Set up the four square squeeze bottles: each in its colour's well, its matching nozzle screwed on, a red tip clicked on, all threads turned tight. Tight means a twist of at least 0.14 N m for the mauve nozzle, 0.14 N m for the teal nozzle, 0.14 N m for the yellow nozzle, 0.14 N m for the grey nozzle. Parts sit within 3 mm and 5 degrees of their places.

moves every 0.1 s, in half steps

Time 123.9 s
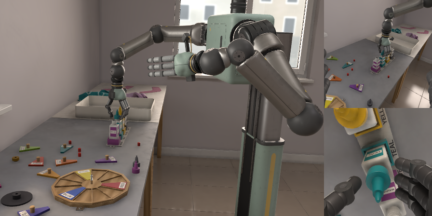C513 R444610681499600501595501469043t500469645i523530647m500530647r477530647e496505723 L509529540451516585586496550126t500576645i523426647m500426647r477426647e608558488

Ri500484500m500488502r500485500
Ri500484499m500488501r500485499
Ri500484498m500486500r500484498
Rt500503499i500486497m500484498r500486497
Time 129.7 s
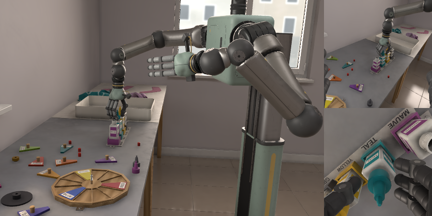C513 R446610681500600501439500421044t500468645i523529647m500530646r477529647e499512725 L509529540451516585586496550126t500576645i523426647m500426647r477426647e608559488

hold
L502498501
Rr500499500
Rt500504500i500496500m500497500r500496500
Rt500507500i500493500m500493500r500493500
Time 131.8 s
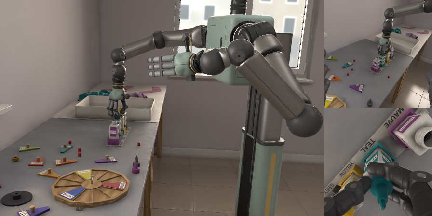C513 R446610681499600500427500431022t500483643i523496638m500523647r477518647e499513726 L509529541451516585586496550126t500576645i523426647m500426647r477426647e607559488

R500498500500524500500
R500498500500524500500e496498495
R503498499500520500500t500533480r500472487
R503498499500514500500
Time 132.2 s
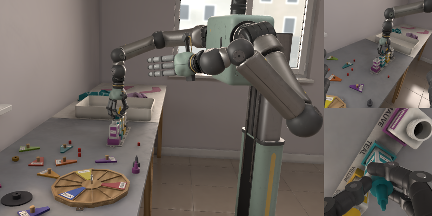C513 R446610681499600500417499444021t500484643i523496638m500522647r477519647e499513726 L509529540451516585586496550126t500576645i523426647m500426647r477426647e607559488

R502498501501510498500
R502498501501510498500
R502498501500510500500
R502498501500498500500
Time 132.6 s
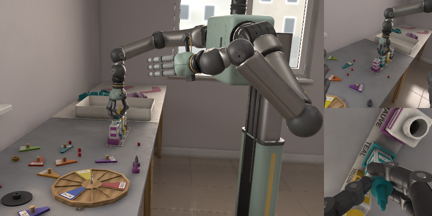C513 R446610681499600500414500449020t500484643i523496638m500522647r477519647e499513725 L509529540451516585586496550126t500576645i523426647m500426647r477426647e608559488

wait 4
Rt500525487m500478492r500478491
Rt500509497m500492498r500492498
Rt500499500m500501500r500500501
Ri500501500r500501500
Ri500502500
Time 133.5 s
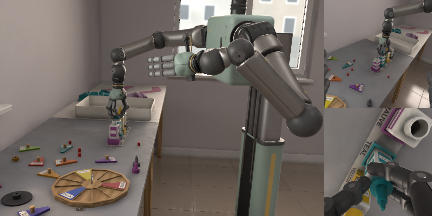C513 R446610681499600500415500447025t500481644i523497638m500524648r477521648e499513725 L509529541451516585586496550126t500576645i523426647m500426647r477426647e607559488

Rt500500499m500500499r500500499
Rt500498500i500504501m500502500r500502500
Rt500492500i500513504m500506499r500506499
Rt500486501i500524506m500510499r500510499
Ri500525506m500507499r500508499
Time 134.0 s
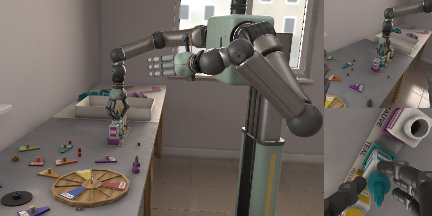C513 R446610681500600500415500447040t500473644i523513643m500530647r477528647e499513725 L509529541451516585586496550126t500576645i523426647m500426647r477426647e607559488

Rt500493501i500520505m500502500r500504500
Rm500498500
Ri500506501
hold
Ri500502500
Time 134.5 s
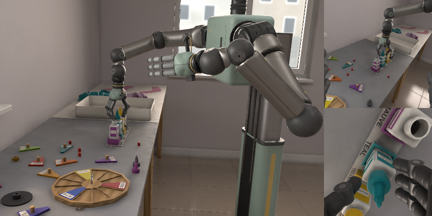C513 R446610681500600500415500447044t500468645i523529646m500530647r477530647e499513725 L509529541451516585586496550126t500576645i523426647m500426647r477426647e607559488

hold
hold
R502476501t500498500i500503500m500502500r500502500
R502450501500498500500e502474505
R503430504500482500500e500446504 Le498498499
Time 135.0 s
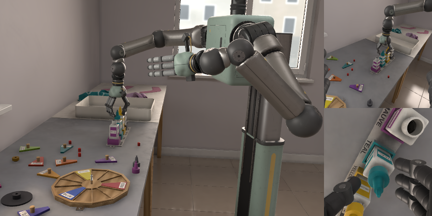C513 R446605681499600500415500447046t500468645i523531646m500531647r477531647e499510726 L509529541451516585586496550126t500576645i523426647m500426647r477426647e607559488

R504422509500466500500e503432506 Le500494500
R504436518500462500500e509440509
R505462532500460500500e514462512
R505476555500446500500e524470522
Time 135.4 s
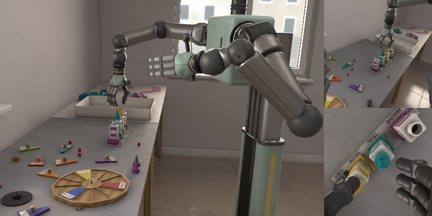C513 R446592685499600500433500425047t500467645i523532646m500532647r477532647e502498729 L509529540451516586586496550126t500576645i523426647m500426647r477426647e607559488

R505488575500432500500e530484528
R504502577500432500500e530496528
R506518565500442500500
R505532546500452500500
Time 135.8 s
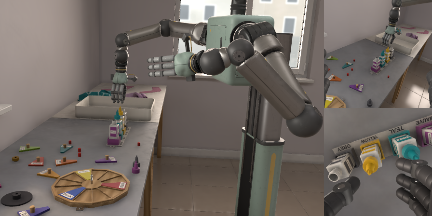C513 R447592700499600500476500403047t500467645i523532646m500532647r477532647e508496735 L509529541451516585586496550126t500576645i523426647m500426647r477426647e607559488

R503542524500460500500
R502558513502468501500
R503568504502476501500
R502556501500486500500
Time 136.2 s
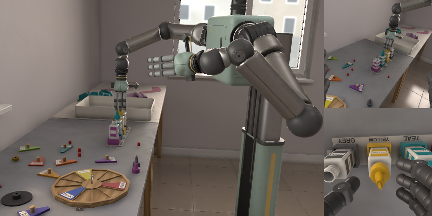C513 R447603704499600500499500400047t500467645i523532646m500532647r477532647e507501734 L509529541451516585586496551126t500576645i523426647m500426647r477426647e607559488

R503536499
R504516500
hold
R503498499
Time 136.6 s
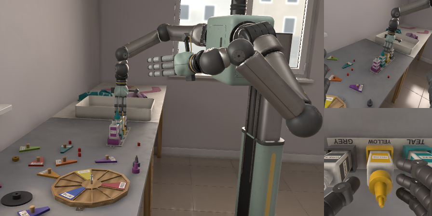C513 R448610704500600500503500400047t500467645i523532646m500532647r477532647e506503733 L509529541451516585586496550126t500576645i523426647m500426647r477426647e607559488

hold
hold
hold
R504500505t500503500i500497500m500497500r500496500
Rt500507500i500493500m500493500r500493500
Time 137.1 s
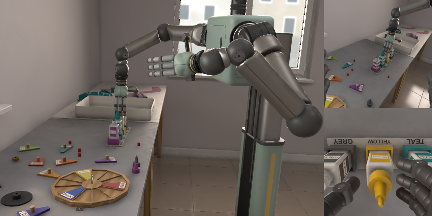C513 R447610704500600500503500400047t500467645i523532646m500532647r477532647e506503734 L509529541451516585586496550126t500576645i523426647m500426647r477426647e607559488

R504500505t500510500i500490500m500490500r500490500
Rt500512500i500489500m500488500r500488500
R502498501502502501500t500512500i500488500m500488500r500488500
Rt500511500i500489500m500489500r500492500
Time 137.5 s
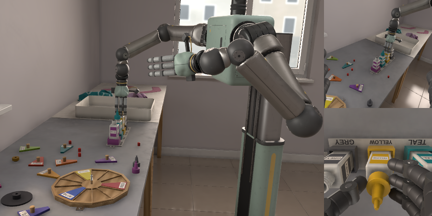C513 R448610705499600501502501400026t500477645i523520646m500521647r477519647e507503734 L509529541451516585586496550126t500576645i523426647m500426647r477426647e607559488

Rt500513495i500495498m500493497r500494497
R503498499500502500500t500527486i500490495m500484493r500488494
Rt500537476i500486492m500476489r500482491
Rt500532480i500489495m500476490r500482492
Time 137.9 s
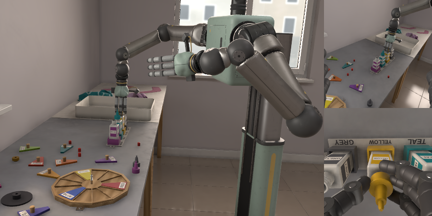C513 R448610704499600501501501400022t500483643i523508642m500523647r477518646e507503734 L509529541451516585586496550126t500576645i523426647m500426647r477426647e607559488

Rt500527485i500494498m500474490r500480492
R503498504500500500500t500527485i500498500m500471489r500478491
Rt500530483i500497500m500469488r500476491
Rt500531481i500496499m500468487r500475490
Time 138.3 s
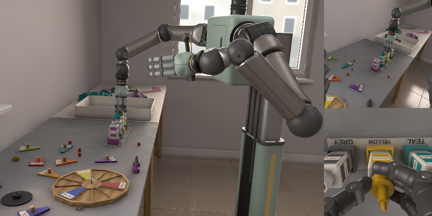C513 R448610704499600500502500400022t500485643i523502640m500524647r477518646e507503734 L509529540451516585586496550126t500576645i523426647m500426647r477426647e607559488

hold
hold
R504500502503508499500
R504500500503516499500
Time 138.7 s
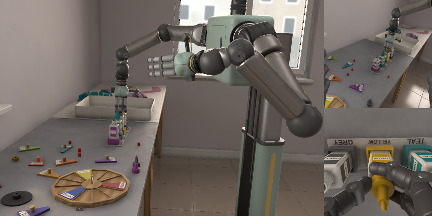C513 R448610704499600499501499400022t500485643i523499639m500524647r477518646e507503734 L509529540451516585586496550126t500576645i523426647m500426647r477426647e607559488

R503500499502522501500
R503500499502522501500
R502500501503518499500
R502500501501512498500
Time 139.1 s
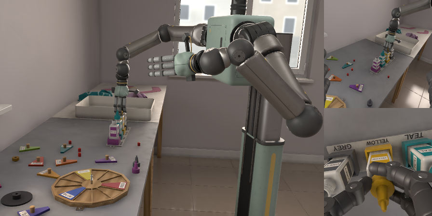C513 R448610704499600500486500401022t500485643i523498639m500524647r477519646e507503734 L509529541451516585586496550126t500576645i523426647m500426647r477426647e607559488

R502500501500510500500
R502498501502510501500
R502498501503508499500
R502500501503508499500
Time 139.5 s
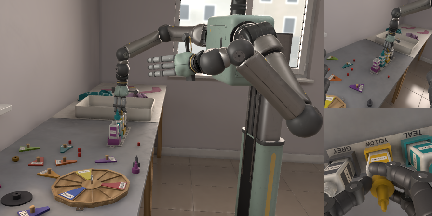C513 R448610704499600500480500402022t500485643i523498639m500524647r477519646e507504734 L509529541451516585586496550126t500576645i523426647m500426647r477426647e607559488

R502500501503510499500
R502498501500498500500
Rt500531482m500467486r500474489
hold
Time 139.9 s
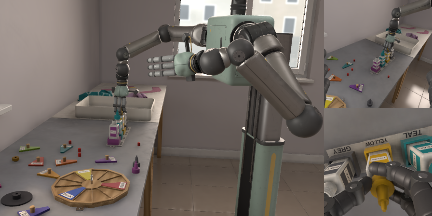C513 R448610704499600499480499402022t500485643i523498639m500524647r477519646e508504735 L509529541451516585586496550126t500576645i523426647m500426647r477426647e607559488

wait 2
Rt500524488m500475491r500480493
Rt500509497m500491498r500493498
Rt500499500m500500501r500501500
Ri500501500m500501500
Rt500500499i500502500
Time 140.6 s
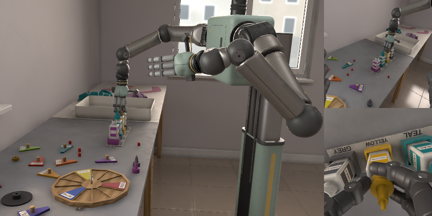C513 R448610704499600500480500402026t500482643i523498639m500525648r477521647e507504734 L509529541451516585586496550126t500576645i523426647m500426647r477426647e607559488

Rt500500499m500500499r500500499
Rt500498500i500504501m500502500r500502500
Rt500493500i500513503m500506499r500507499
Rt500486501i500523506m500510499r500511500
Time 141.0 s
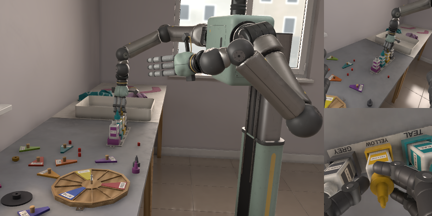C513 R448610704499600500480500402033t500478643i523506641m500529647r477524646e507504734 L509529541451516585586496550126t500576645i523426647m500426647r477426647e607559488

Rt500488501i500523506m500506499r500508500
Rt500493501i500518504m500502499r500504500
Ri500510502m500498500
Ri500506501m500497500r500499500
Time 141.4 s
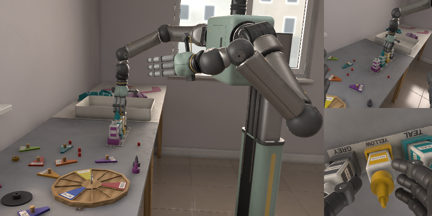C513 R448610704499600500480500402045t500469644i523527646m500533646r477530646e507504734 L509529541451516585586496550126t500576645i523426647m500426647r477426647e607559488

Rm500497500
hold
hold
R503476499
R503450499500498500500
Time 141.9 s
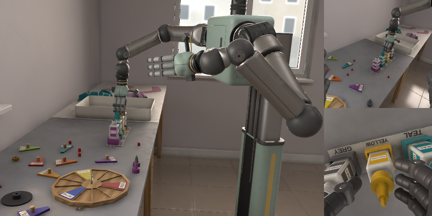C513 R448608704499600500480500402043t500469644i523529647m500530646r477529646e508503735 L509529541451516585586496550126t500576645i523426647m500426647r477426647e607559488

R504426497500486500500
R506414489500474500500
R508422477500470500500
R513444464501470498500
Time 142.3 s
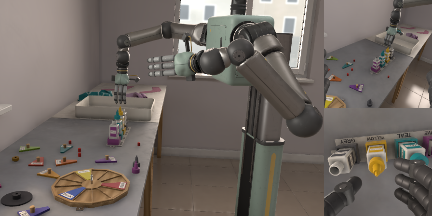C513 R448593703498600500493500400043t500469644i523529647m500530646r477529646e511498737 L509529541451516585586496550126t500576645i523426647m500426647r477426647e607559488

R517462443500464500500e485478485
R522478426500454500500e477480479
R527494403500442500500e465486468
R532508390500432500500e454490455
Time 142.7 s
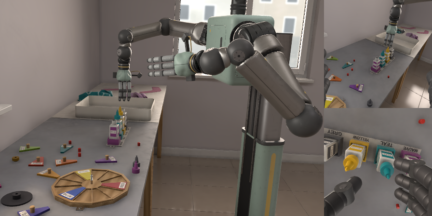C513 R453587686499600500530500405043t500469644i523529647m500530646r477529646e506494732 L509529541451516585586496550126t500576645i523426647m500426647r477426647e607559488

R534520386500426500500
R533530388500422500500
R534538391500420500500
R531540392500418500500e442506421
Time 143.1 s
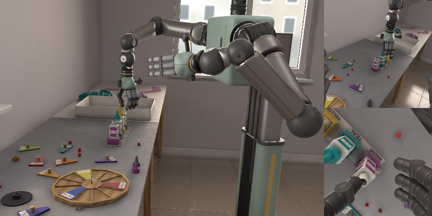C513 R459593660499600501579501438043t500469644i523529647m500530646r477529646e494494719 L509529540451516585586496550126t500576645i523426647m500426647r477426647e607559488

R531542392498418499500e445506412
R532546394498418499500
R532546394500418500500
R529544395499420502500
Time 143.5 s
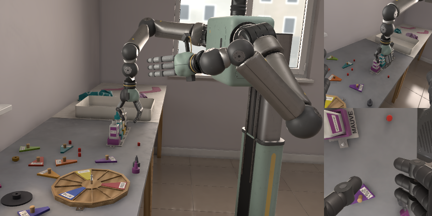C513 R465602639499600501599501489043t500469644i523529647m500530646r477529646e482497699 L509529540451516585586496550126t500576645i523426647m500426647r477426647e607560487

R530548394497422501500
R529546395497426501500e477522387
R529546395500430500500e484520382 Le500494500
R530546398500436500500e493528383
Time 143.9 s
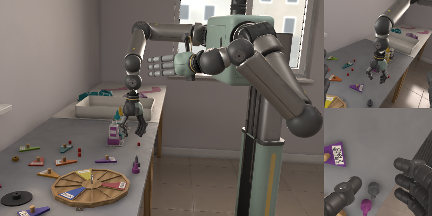C513 R471614611499600501585500552043t500469644i523529647m500530646r477529646e476502673 L509529540451516585586496550126t500576645i523426647m500426647r477426647e607559488

R527542408499448502500e501528396
R521534423499460502500
R516524445497474501500
R510512469497486501500
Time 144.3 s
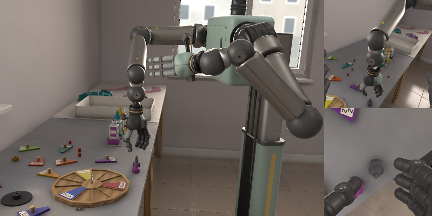C513 R476622593499600500565500576043t500469644i523529647m500530646r477529646e477508654 L509529540451516586586496550126t500576645i523426647m500426647r477426647e607559488

R506504489500494500500
R503500499500498500500
hold
hold
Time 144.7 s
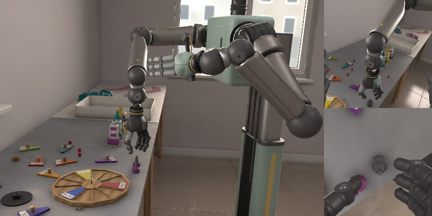C513 R476623592499600500562500578043t500469644i523529647m500530646r477529646e477508652 L509529540451516585586496550126t500576645i523426647m500426647r477426647e607559488

R503514504
R505530503
R505542503
R503548504497498501500
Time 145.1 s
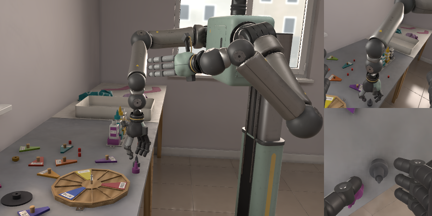C513 R477630592499600500562500578043t500469644i523529647m500530646r477529646e478512651 L509529540451516585586496551126t500576645i523426647m500426647r477426647e607559488

R503546504
R503536504
R502522501
R502512501
